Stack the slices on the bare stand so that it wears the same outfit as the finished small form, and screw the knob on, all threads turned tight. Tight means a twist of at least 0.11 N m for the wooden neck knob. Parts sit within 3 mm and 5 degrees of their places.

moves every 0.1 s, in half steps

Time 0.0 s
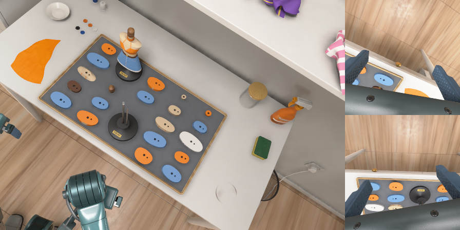C566 R484688261500600500404500527110e501663194 L404709309500600500404500528110e329654316

hold
R483490507504498499500 L484488499504502499500
R459476518512494496500 L460468500509504499500
R436464527518492494500e508516551 L438452500512506496500
R422456532521490495500e508502561 L426442500514508495500
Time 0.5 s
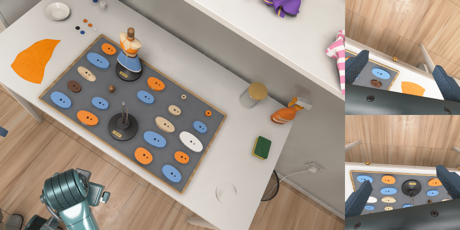C566 R475682265503599510403500523110e502666200 L395701309503600507405500532110e321650316

R417452536522488496500e506490570 L421438501515508494500
R416450537524488495500 L418436500516508495500
R414448538525488497500 L417436499516508495500
R411448538526488498500 L419436497515508494500
R414450535523488498500e490438554 L418436500515508494500
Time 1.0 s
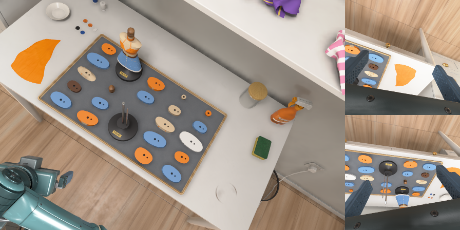C566 R451668275504595532401500511110e501662223 L373684309510597522408501539110e297642313

R419454535522490499500e488418531 L418434500515508494500
R432460530520492500500e485432526 L419434497515508494500
R448470523516492501500e485454523 L419434497515508494500
R468480514510494500500e489470513 L423438500515508494500
R486490505e496488505 L427442499515508494500
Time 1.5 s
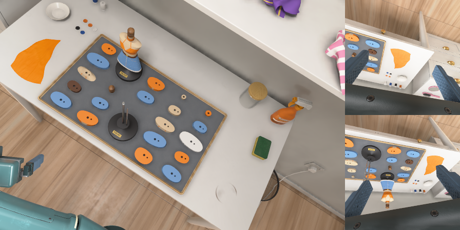C566 R437660281503589545400501505110e497646230 L352667309519592535411501546110e273640301

Re500498500 L437450499511506495500
L453460500508504497500
L471476501506502498500
L488490501
R500500500
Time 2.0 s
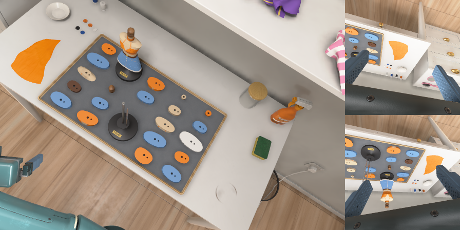C566 R437660281502589545400500505110e497646230 L343660308522589540413500548110e262642293

hold
L500500500
B502499499
B507495497
B514490494
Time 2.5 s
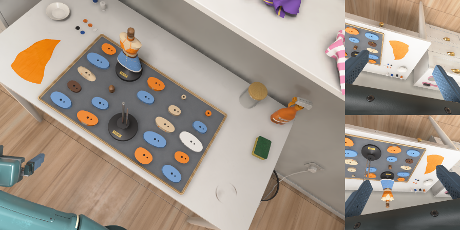C566 R439660282503589545400500506110e498646231 L344660310522589540413500549110e263642294

B521485490
B528480487
B535475484
B540471482
B544468479
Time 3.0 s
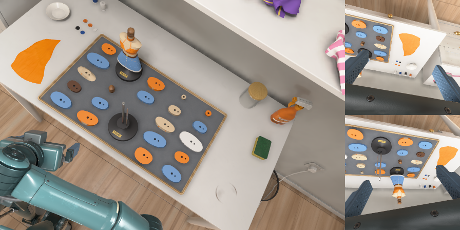C566 R460660291505589545401500511110e515646236 L367660324524589538416500554110e283642311

B548465478
B551463477
B552462476
B552462475
B552462476
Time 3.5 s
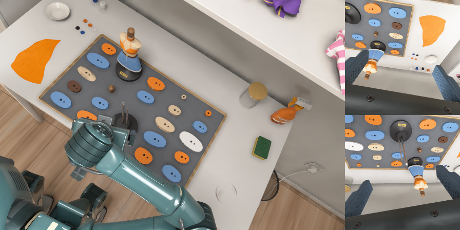C566 R494660303509589544402500520110e543646243 L405660344528589536421500561110e319642338

B550463477
B548465478
B544468479
B540471481
B534475484
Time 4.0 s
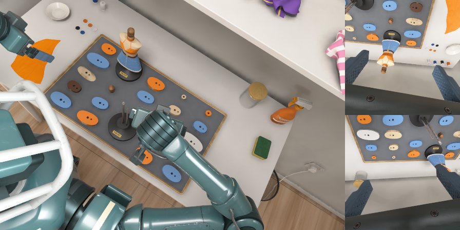C566 R524660310513589543404500528110e569646247 L439660358530589534426500567110e354642360

B528480487
B521485490
B514490493
B507495497
hold
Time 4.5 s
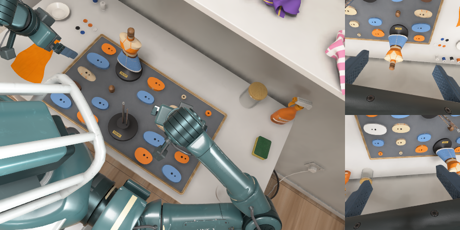C566 R535660312514589543405500530110e580646248 L451660363531589533427500569110e369642368

hold
hold
hold
hold
R500506500 L500506500
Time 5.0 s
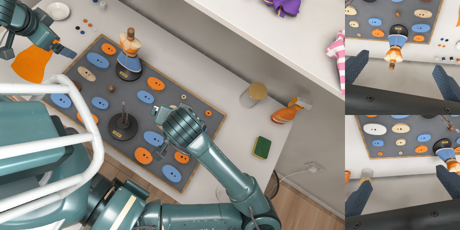C566 R535660312514589543405500530110e580646248 L450660362531589533427500569110e369642368

R500516500e500516500 L500516500e500516500
R500532500e500532500 L500532500e500532500
R500544500e500544500 L500544500e500544500
R500552500e500548497 L500554500e497548500
R500552500e500548497 L500552500e497548500
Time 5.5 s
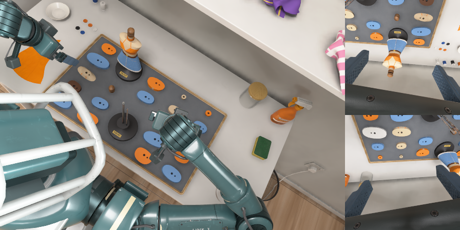C566 R535671312514589543405500530110e581655247 L450671362531589533427500569110e368650368

R500548500e500546500 L500548500e500546500
R500542500e501544502 L500542500e501544502
R500540500e500540500 L500540500e500540500
R500540500e500540500 L500540500e500540500
R500540500e500540500 L500538500e500540500
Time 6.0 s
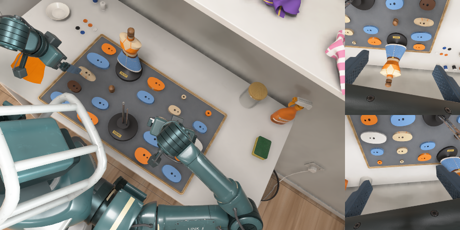C566 R535682312514589543405500530110e581666247 L450682362531589533427500569110e368662368

R500538500e498540501 L500538500e500540500
R500536500e500540503 L500536500e503540500
R500528500e498536504 L500528500e503536500
R500516500 L500516500e503522500
R500504500
